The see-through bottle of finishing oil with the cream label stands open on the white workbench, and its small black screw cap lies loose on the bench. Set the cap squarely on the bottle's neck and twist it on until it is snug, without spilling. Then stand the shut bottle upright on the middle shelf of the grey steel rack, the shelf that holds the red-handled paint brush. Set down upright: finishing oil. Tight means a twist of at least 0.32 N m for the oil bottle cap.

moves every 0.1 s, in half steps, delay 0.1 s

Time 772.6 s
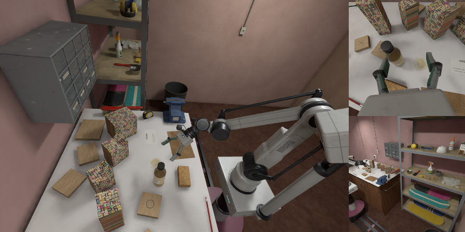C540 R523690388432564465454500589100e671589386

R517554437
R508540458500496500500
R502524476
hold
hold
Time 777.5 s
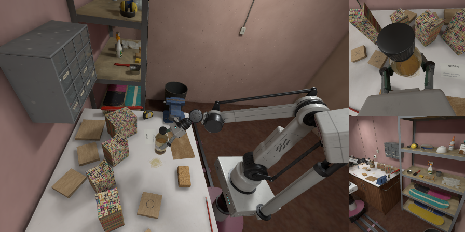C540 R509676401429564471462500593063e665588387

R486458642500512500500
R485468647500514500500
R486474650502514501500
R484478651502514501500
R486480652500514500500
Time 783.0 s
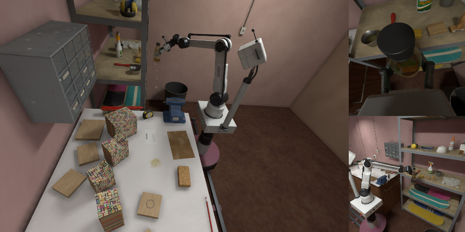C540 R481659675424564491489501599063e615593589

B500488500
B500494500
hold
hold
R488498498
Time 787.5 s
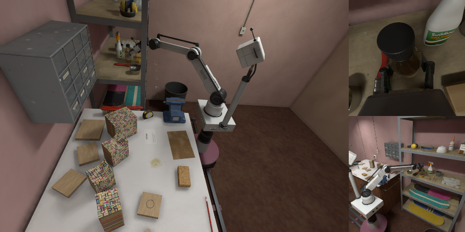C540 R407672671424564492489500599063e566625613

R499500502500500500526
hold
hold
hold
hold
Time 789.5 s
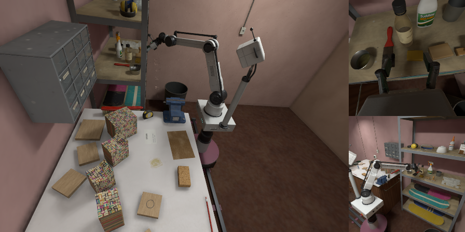C540 R451659676424564492489500599089e598600603

R547488505
hold
R510498500
hold
hold
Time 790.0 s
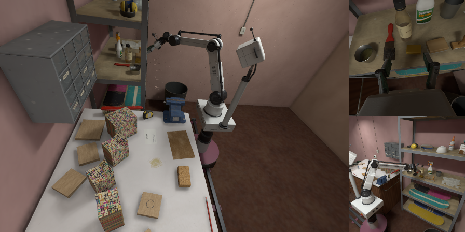C540 R457657676424564492489500599089e602598601

hold
hold
hold
hold
hold
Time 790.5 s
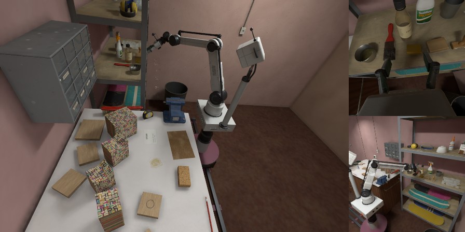C540 R457657676424564492489500599089e602598601

hold
hold
hold
hold
hold
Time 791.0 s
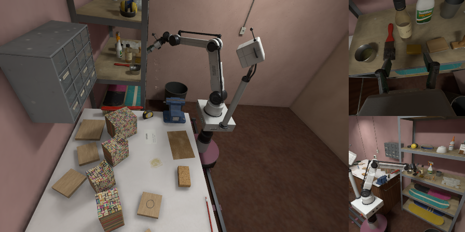C540 R457657676424564492489500599089e602598601

done
